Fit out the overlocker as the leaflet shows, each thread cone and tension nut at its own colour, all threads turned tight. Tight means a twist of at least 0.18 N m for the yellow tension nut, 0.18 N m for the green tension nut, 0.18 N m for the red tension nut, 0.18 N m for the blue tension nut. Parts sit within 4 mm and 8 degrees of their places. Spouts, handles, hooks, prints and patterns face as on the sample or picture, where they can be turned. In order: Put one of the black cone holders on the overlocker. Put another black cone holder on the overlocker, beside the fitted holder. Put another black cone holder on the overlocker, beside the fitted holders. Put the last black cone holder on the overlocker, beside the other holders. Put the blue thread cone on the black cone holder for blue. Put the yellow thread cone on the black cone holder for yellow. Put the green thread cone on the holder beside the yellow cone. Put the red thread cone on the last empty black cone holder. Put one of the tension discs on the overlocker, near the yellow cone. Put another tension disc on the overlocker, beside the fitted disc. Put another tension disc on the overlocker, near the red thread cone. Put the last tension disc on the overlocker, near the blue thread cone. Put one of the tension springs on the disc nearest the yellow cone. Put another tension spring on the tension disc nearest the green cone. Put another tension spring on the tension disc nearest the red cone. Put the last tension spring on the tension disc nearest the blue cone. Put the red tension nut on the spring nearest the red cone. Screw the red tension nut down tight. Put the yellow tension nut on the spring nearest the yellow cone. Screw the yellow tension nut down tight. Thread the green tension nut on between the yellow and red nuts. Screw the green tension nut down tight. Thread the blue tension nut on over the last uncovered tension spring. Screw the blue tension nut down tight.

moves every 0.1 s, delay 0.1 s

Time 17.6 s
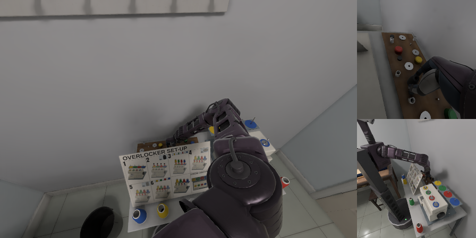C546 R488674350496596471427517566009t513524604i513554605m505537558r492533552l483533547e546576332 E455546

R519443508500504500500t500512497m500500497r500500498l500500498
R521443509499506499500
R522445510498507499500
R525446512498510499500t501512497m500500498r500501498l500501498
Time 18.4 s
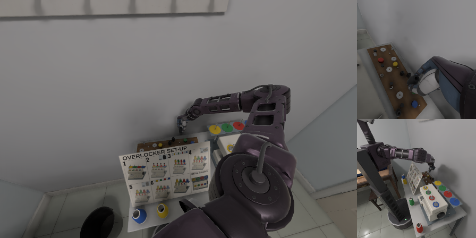C546 R507633360491595470446520582009t512524604i513554605m505537553r492534548l482534543e574559320 E455546

R544459510499515499500
R547463506500514500500e531503465
R551467503501513500500e530507463
R554474501501513501500r499501499
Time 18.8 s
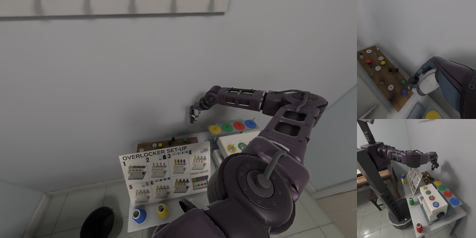C546 R524619363485595473462520590010t513524604i513554605m505538552r492535547l482535543e586559307 E455546

R557481501502513500500
R558493501502513500500
R556506502502512500500
R547516502501511500500e509507480
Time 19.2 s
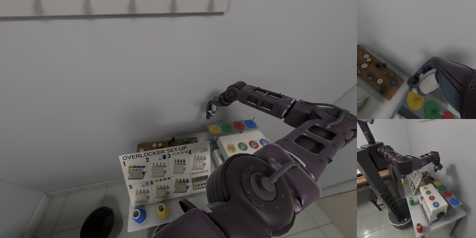C546 R548616364479595478479517596010t513524604i513554605m505538552r491536547l482535542e594560294 E455546

R536521503500508499500
R521517502500505499500
R509510501
hold
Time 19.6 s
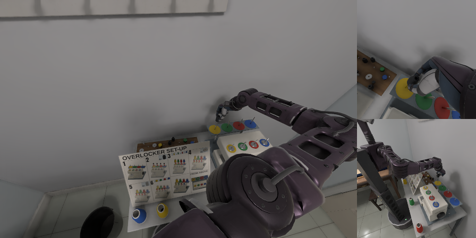C546 R556621365479596480485518597010t513524604i513554605m505538552r491536547l482535542e595562291 E455546

hold
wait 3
R497499501
hold
hold
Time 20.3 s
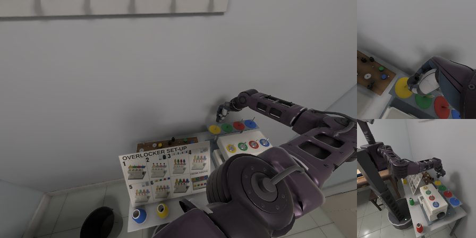C546 R556621365479596480485518597010t513524604i513554605m505538552r491536547l482535542e595562291 E455546

hold
R499503498503500501500
R500507496506500502500
R500511496506500502500
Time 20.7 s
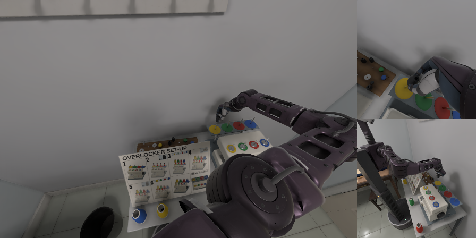C546 R556623365478596483485514598010t513524604i513554605m505538552r491536547l482535542e596563289 E455546

R499513497
R498517499
R498520500
R499521500
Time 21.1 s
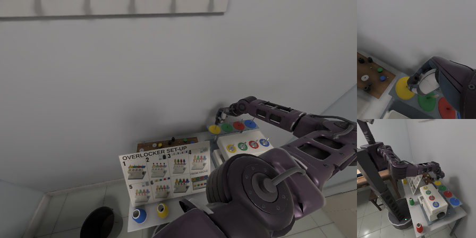C546 R556629365477596485485511598010t513524604i513554605m505538552r491536547l482535542e596564289 E455546

R499521500
R499520499
R499520500e496507507
R498516500
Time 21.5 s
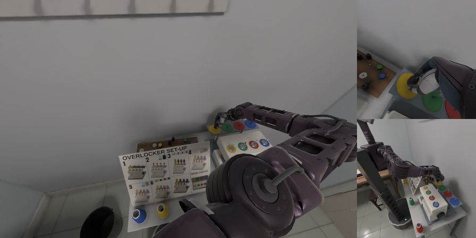C546 R556637365477596485485511598010t513524604i513554605m505538552r491536547l482535542e595565292 E455546

R498512500
R499506499
hold
hold
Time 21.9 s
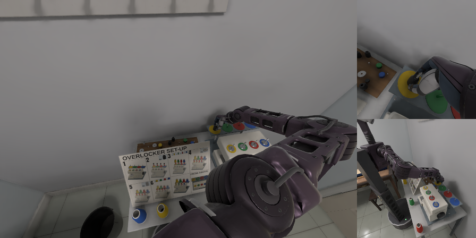C546 R556640365477596485485511598010t513524604i513554605m505538552r491536547l482535542e594566293 E455546

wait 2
Rt500506499i500493499
R498500500500499500500t499500500i500499500
R498500500500498500500t500498500i500502500
R498498500t500496500i501504500
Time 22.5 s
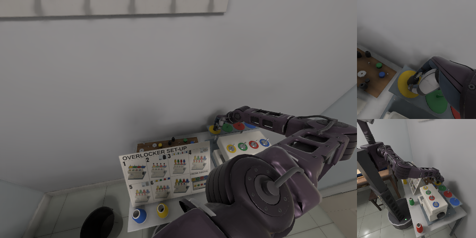C546 R556640365477596485484511598012t513522605i513555606m505538552r491536547l482535542e594566293 E455546

R498490499500500499500t500490500i500511500m500500502r500500501l500500501
R495482499t500486500i500515500m500500505r500498505l500498504
R486476500501499498500t500490500i500511500r500499504l500499503
R476474502502496497500m500500505r500498504l501498505
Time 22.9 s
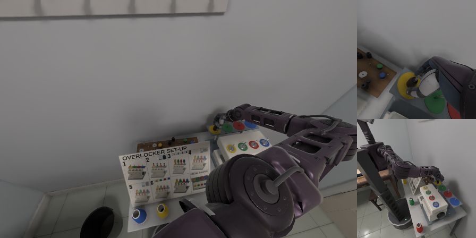C546 R553634365479597486483511598031t513510605i513569606m505538557r491534550l481534546e594565292 E455546

R461482504503492495500i500501500m500500504r500500504
R449492506503489494500m500499504l501499503e486497528
R442505507503488494500m500499503r500501503e480498536
R442514507504488494500m500499502r500500502l500500501e473494543
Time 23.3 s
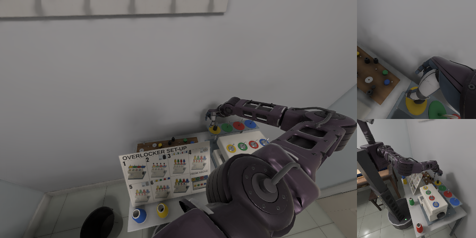C546 R538631367486598487473509596032t513509605i513569606m505537561r491534554l482532549e590563301 E455546

R444521505504488495500l500500501e467489546
R445525502503487496500m500500501e462489546
R446528500503486497500e459495542
R447530497504485498500e456501538
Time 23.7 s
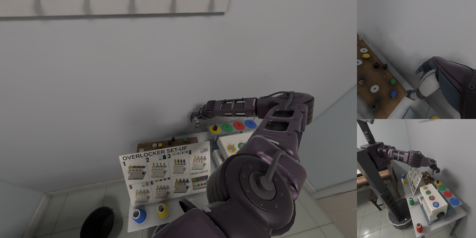C546 R518640368494599490457507590031t513509605i513569606m505537562r491534555l482532550e577559318 E455546

R450532496504485498500e456508532
R452534495504486499500
R455537495504488499500
R456539495505490499500
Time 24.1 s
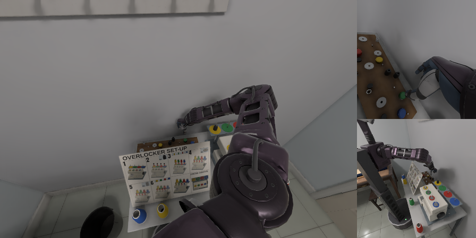C546 R500653367498600494442504581031t513509605i513569606m505537562r491534555l482532550e560564329 E455546

R459541495504494499500
R464542495504497499500
R473537497503499499500
R483529498
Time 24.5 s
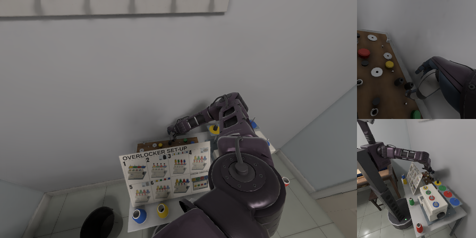C546 R487669366500600498437501577031t513509605i513569606m505537562r491534555l482532550e545576332 E455546

R491516499502501500500
hold
R499500499
hold
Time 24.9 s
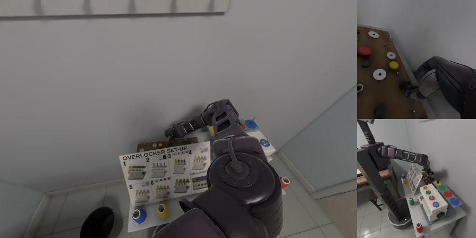C546 R484673366500600500437500578031t513509605i513569606m505537562r491534555l482532550e542580332 E455546

hold
hold
hold
R502499499
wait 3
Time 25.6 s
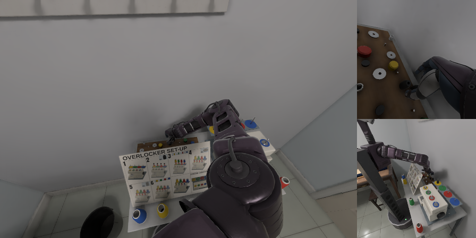C546 R485673366500600500437500578031t513509605i513569606m505537562r491534555l482532550e543580332 E455546

R500507499t500505500i500496500
R499515499
R499520499t500505500
R500520499t500504500i500495500
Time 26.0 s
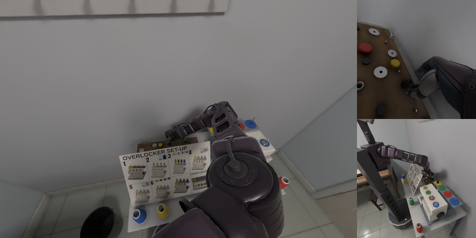C546 R485678366500600500437500578025t513513605i513566606m505537562r491534555l482532550e541584331 E455546

R500518499500499500500t500504500i500494500
R500514499t499504500i499494500
R499507499t499504500i499493500
R500503499t500504500i500493500
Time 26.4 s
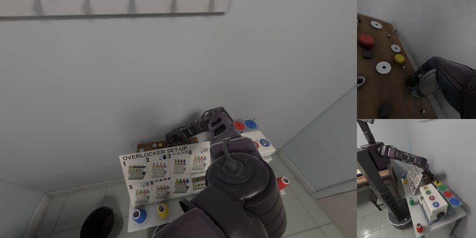C546 R485684366500600500437500577018t512517605i512559606m505537562r491534555l482532550e539588329 E455546

Rt500504500i500493500
Rt500505500i501492500
Rt500505500i501493500
Rt500502500i500495499
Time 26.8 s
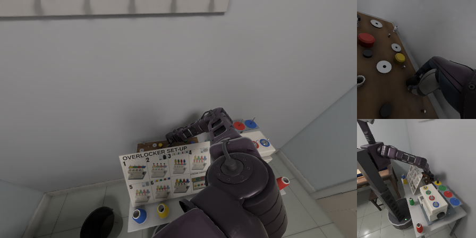C546 R485684366500600500437500577012t512520605i513553607m505537562r491534555l482532550e539589329 E455546

Rt501507498i501492497m500500499r500500499l500501499
Rt501512496i502488495m500500497r500500497l501500498
Rt501514496i502488495
R500493499t501515497i502487496m500500497l501501498e500492504
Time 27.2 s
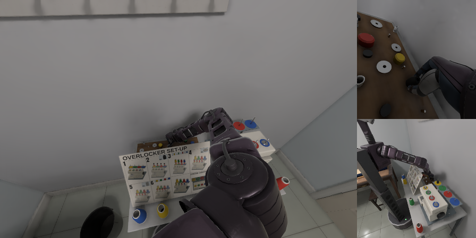C546 R485684366500600500437500577010t513521604i513551605m505537560r491534553l482533548e539589329 E455546

R501481499t501514497m500500497r500500498l501500498
R504465500r500500498
R508452499m500500497r500500498l500500498
R512443499500501500500
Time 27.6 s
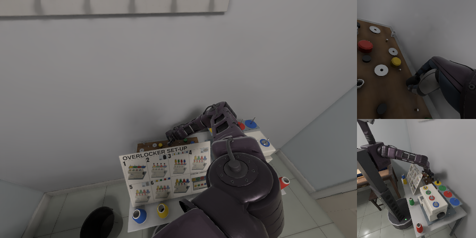C546 R487670366500600500437500577010t513522605i513552606m505537557r492534551l482533546e544579332 E455546

R514440498m500500497r500500498l500500498
R516439498500501499500
R517439498499501499500
R519441499499502499500m500500498r500501498l500501499
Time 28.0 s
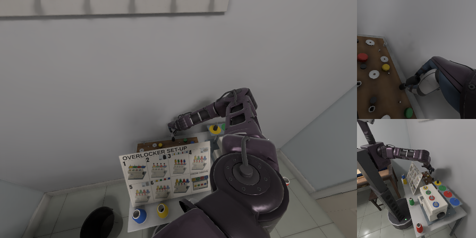C546 R493647365500600500438500579010t513522605i513552606m505537554r492534549l482533544e557565330 E455546

R521442499499503500500
R526445499500503500500
R530447500499504500500
R537452502499506499500
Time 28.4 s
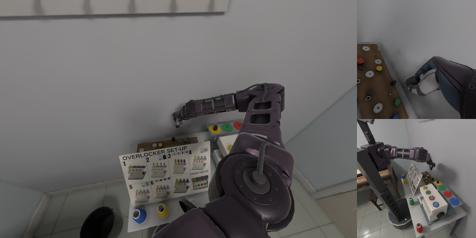C546 R501629366500600500441501581010t513522605i513552606m505537553r492535548l482534543e572558322 E455546

R543459503499508499500
R550468504499510499500e534504464
R555477505499511499500e531508464
R559485505499511499500
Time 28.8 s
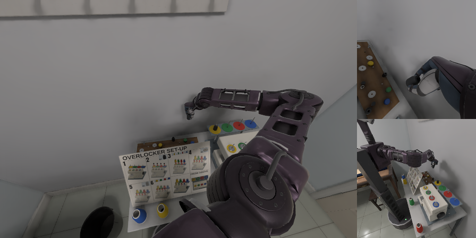C546 R522615367501600498453502588010t513522605i513552606m505537553r492535548l482534543e585560309 E455546

R561490505499511499500
R561492504500511499500
R560491502500510500500
R560493500501509500500
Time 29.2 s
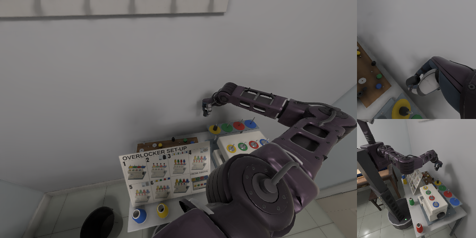C546 R545612369500600497465503594010t513522605i513552606m505537553r492535548l482534543e593561296 E455546

R561497498502509500500e514504468
R559506498502509500500e511506471
R556516498502509500500e508509475
R547523499501508500500
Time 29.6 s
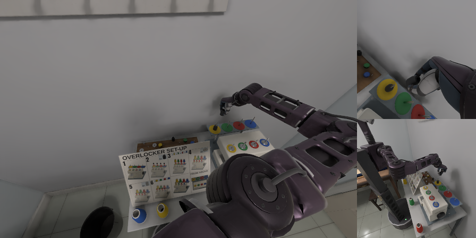C546 R565614369500600499475500597010t513522605i513552606m505537553r492535548l482534543e597563285 E455546

R535525499500507499500
R520519500
R508509500500502499500
hold
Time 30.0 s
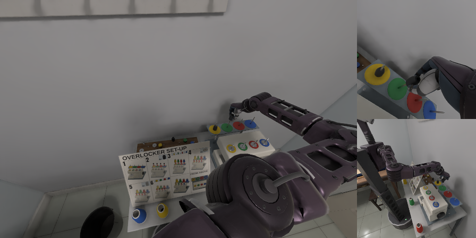C546 R576622368500600499481501598010t513522605i513552606m505537553r492535548l482534543e598565282 E455546

hold
hold
R498500500
hold
R498502500501500501500
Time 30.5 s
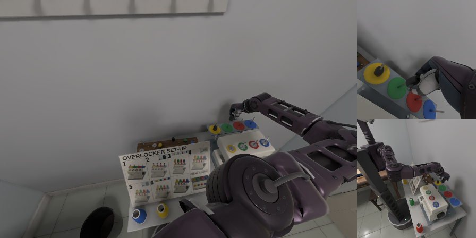C546 R576622368500600499482501598010t513522605i513552606m505537553r492535548l482534543e598565282 E455546

R498505501
R498509501501500501500
R498511501
R498514500
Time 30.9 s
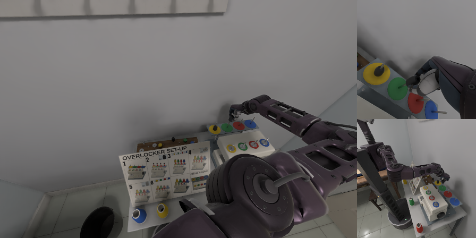C546 R575625369499600501481499598010t513522605i513552606m505537553r492535548l482534543e598566283 E455546

R498518500500500501500
R499520500500500502500e498508503
R499521500500500503500e497510505
R499521499e497510504
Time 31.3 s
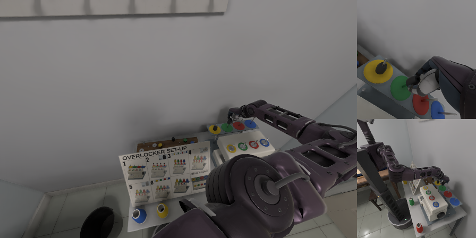C546 R575632369497600500482499598010t513522605i513552606m505537553r492535548l482534543e597568284 E455546

R498521499500500501500
R499519499500500501500
R499515500
R499509500
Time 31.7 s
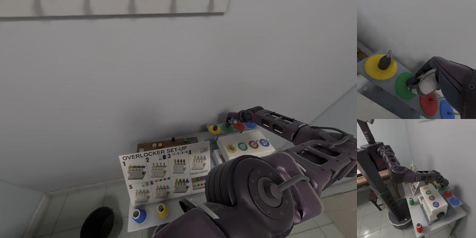C546 R575639369495600500481499598010t513522605i513552606m505537553r492535548l482534543e596570285 E455546

hold
hold
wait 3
R497500499
hold
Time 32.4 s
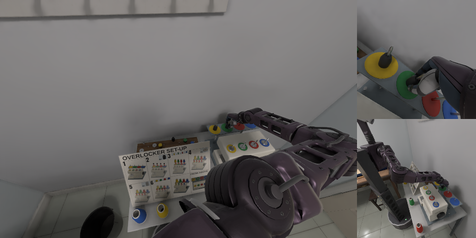C546 R575640369495600500481499598010t513522605i513552606m505537553r492535548l482534543e596571286 E455546

hold
hold
Rt500506499i501493498
R498499500500499500500t501500500i500499500
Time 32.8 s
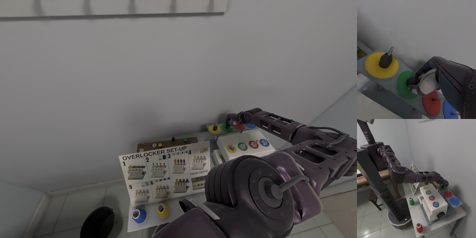C546 R575640369495600500481499598010t512522605i513552606m505537553r492535548l482534543e596571286 E455546

R498499500500498500500t500498500i500502500
R498498500t500496500i499504500
R497492499500500499500t500490500i500513499m500500502r500500502l500500501
R495484499500503500500t500485500i500518499m500498503r500499503l500499503
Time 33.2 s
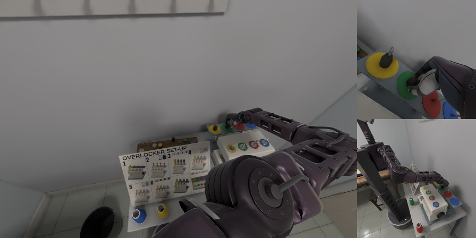C546 R575639369495600500480499598017t512517605i512557606m505537553r492535548l482534544e596570286 E455546

R491476500499504500500t500491499i500514499m500499506
R485471500499505501500t500497500i500506500r500499505l501499505
R472467502499507502500m500500504r500500504e500497502
R461466503499511503500m500501505e498500506
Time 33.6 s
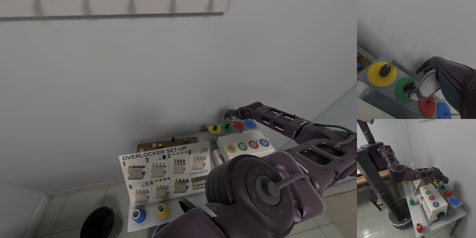C546 R570629369494600500486500599032t512508605i512570605m505536559r492533553l482533548e597567285 E455546

R451472507498513504500m500501503r500500502e493501519
R445482509497514505500l500500501e489500528
R441493510497515505500
R441502509498515505500
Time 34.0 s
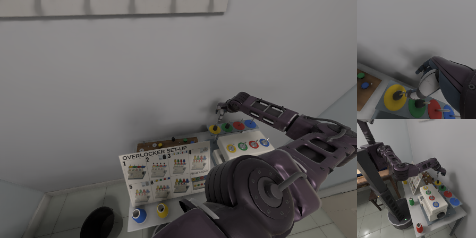C546 R551622372488599498504502600031t512509605i512570606m505537562r492533555l482533550e593568294 E455546

R441510505500515504500
R443516501501516503500e472482546
R445522496501515503500e466477549
R448529493501515503500e458479549
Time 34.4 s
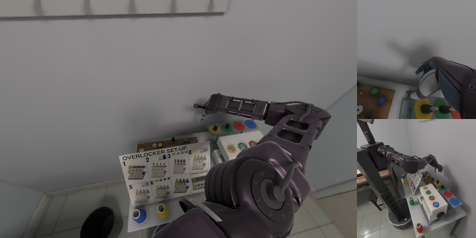C546 R529627373484599502524502597031t512509605i512570606m505537562r492533555l482533550e583562311 E455546

R451536490502514503500e451489546
R455540490502515502500
R459544490502515502500e444511536
R460546492502515502500
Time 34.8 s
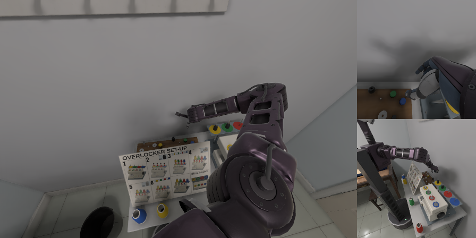C546 R512641370482598507541501591031t512509605i512570606m505537562r492533555l482533550e563560328 E455546

R463548495502515502500
R465548500502515502500
R468549503502515502500
R470548505501515502500
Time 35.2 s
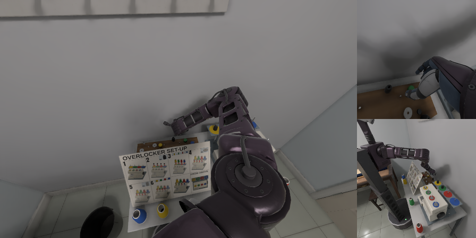C546 R499660370482597513558500581031t512509605i512570606m505537562r492533555l482533550e541572335 E455546

R477541504501512501500
R484531503501509501500
R492517501
R497507500
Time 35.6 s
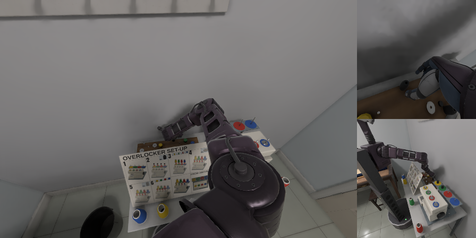C546 R492673371482597516568500573031t512509605i512570606m505537562r492533555l482533550e528582333 E455546

hold
R500499499500500500500
hold
hold
R499506501t500504500i500496500
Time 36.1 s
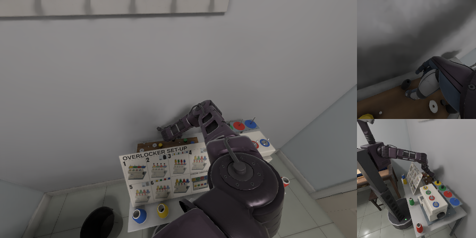C546 R492674371482597516568500573031t512509605i512570606m505537562r492533555l482533550e528582333 E455546

R499514502
R498519502i500495500
R498519502t500504500i500495500
R497516502t500504500i500494500
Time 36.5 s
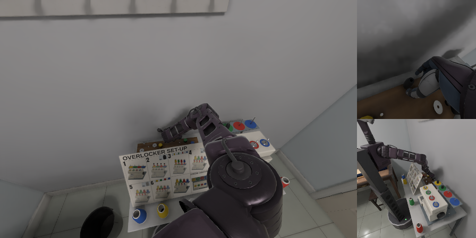C546 R492680372482597516568500573025t512513605i512564606m505537562r492533555l482533550e524587331 E455546

R498513501t500504500i500494500
R499507500t500505500i500493500
Rt500505500i500493500
Rt500506500i500493500
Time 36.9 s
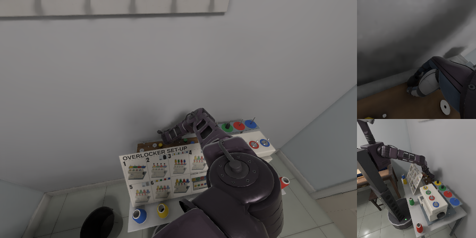C546 R491684373482597516568500573014t513519605i512556606m505537562r492533555l482533550e522590330 E455546

Rt500506500i501493500
Rt500506500i501493500
Rt501504499i501495499
Rt501508498i501491497m500500499r500501499l500500499
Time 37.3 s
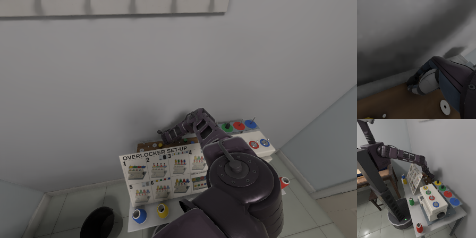C546 R491683373482597516568500573011t512521605i513553607m505537562r492533555l482533550e522590330 E455546

Rt501513496i502487495m500500497r500500497l500500498
Rt501514496l501500498
Rt501516496i502486496m500500497l501500498
Rt501515496m500500497r500500498l501500498
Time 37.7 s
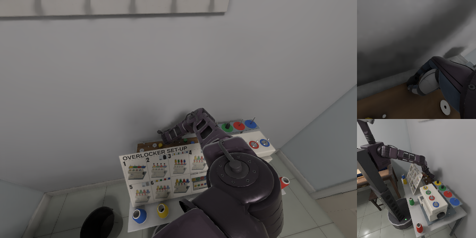C546 R491683373482597516568500573010t513522605i513552606m506537559r492533553l483533548e522590330 E455546

Ri502486495r500500498
R501499499
Rm500500497r500500498l500500498
hold
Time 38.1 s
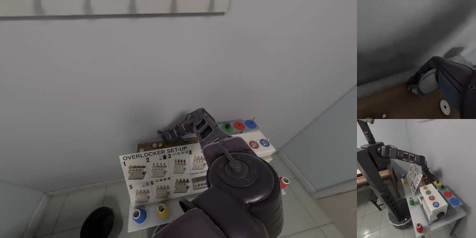C546 R491683373482597516568500573010t512522605i513552606m506537556r492533550l483533546e522590330 E455546

hold
R503488498t502514496m500500498r500501498l500501498
R509475498
R519461497500499500500
